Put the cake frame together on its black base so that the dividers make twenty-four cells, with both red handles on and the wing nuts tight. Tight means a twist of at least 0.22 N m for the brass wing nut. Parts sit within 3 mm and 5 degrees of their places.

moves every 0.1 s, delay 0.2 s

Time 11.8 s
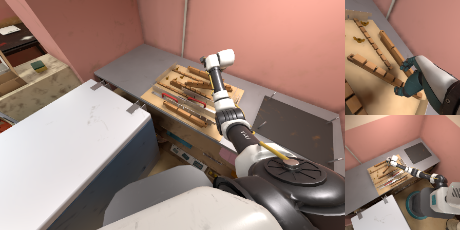C555 R562628414500600500518500598053t515513624i524578625m506582625r490540566l478539560e554600313 E481553

Rt500509500i500495500m501495500
Rt500503500i500497500m500495500
Rt500504500m500496500
Rt500504499i500497499m500497499
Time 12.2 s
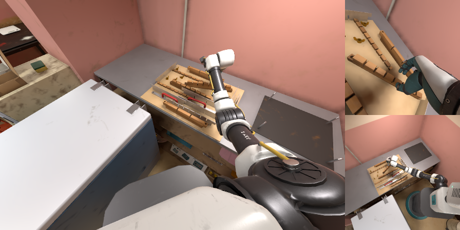C555 R562628414500600500518500598030t515524625i524568625m507570625r490540566l478539560e554600313 E481553

Rt501515496i499492498m500493497r500501498l501500498
Rt500501500i500501500m500499500r500500501l501500500
Ri500503501m500501501
Rr500500501
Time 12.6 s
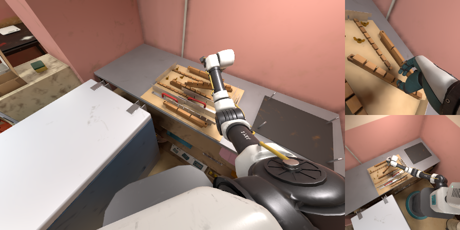C555 R562628414500600500518500598015t516533622i523562624m506563624r490540565l479539559e554600313 E481553

hold
R499501499m500501500
R498507499
R496512498500501500500
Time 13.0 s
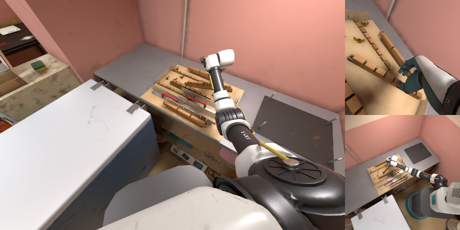C555 R562628414500600500518500598024t515528624i524566625m507566625r490540566l479539560e554600313 E481553

R496514498
R497513498
R499511499501500500500
R500510499
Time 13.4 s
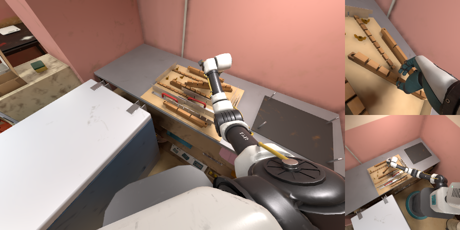C555 R561634415500600500519500598024t515528624i524566625m507566625r490540566l479539560e553602312 E481553

R500509498
R499507498
hold
hold
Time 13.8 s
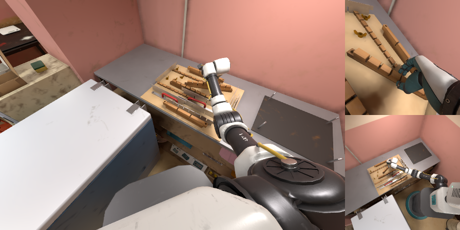C555 R561639414500600500519500598024t515528624i524566625m507566625r490540566l479539560e553603311 E481553

hold
Rt500505500i500495500m500495500
hold
R500498499t500505500i500495500m500495500
Rt500499500i500495500m500495500
